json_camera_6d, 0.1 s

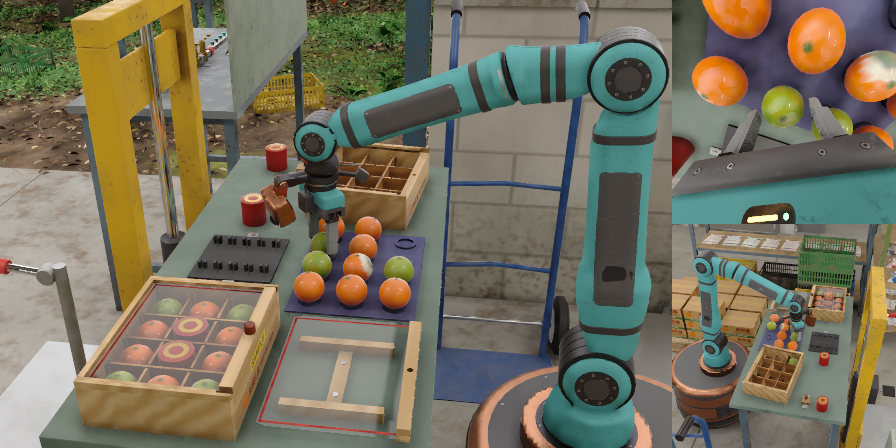R -27 33 1513, 2 89 45, 48 39 -79, 68. Base. Camera 1570, -2 -89 -46
{"arm": {"position": [-0.027, 0.033, 1.513], "rotation": [0.878, -0.231, 0.419, 0.478, 0.391, -0.786], "gripper": 0.068}, "base": [0.000, 0.000, 0.000]}

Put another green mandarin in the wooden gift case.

{"arm": {"position": [-0.026, 0.033, 1.513], "rotation": [0.878, -0.228, 0.420, 0.478, 0.398, -0.783], "gripper": 0.053}, "base": [0.000, 0.000, 0.000]}
